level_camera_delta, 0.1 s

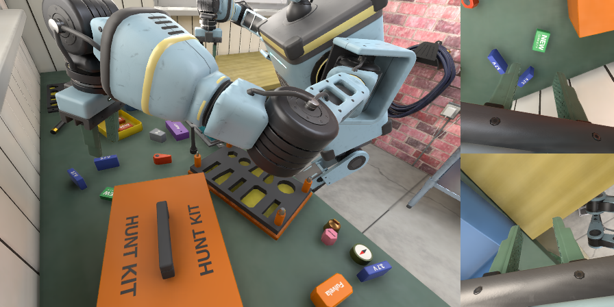R -80 274 1024, 0 100 0, 99 0 13, 39. L -228 260 342, -19 98 3, -19 0 -98, 42. Base. Camera 419, 4 62 78, 100 -7 0

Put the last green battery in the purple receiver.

R500500500 L487542496 B500500500
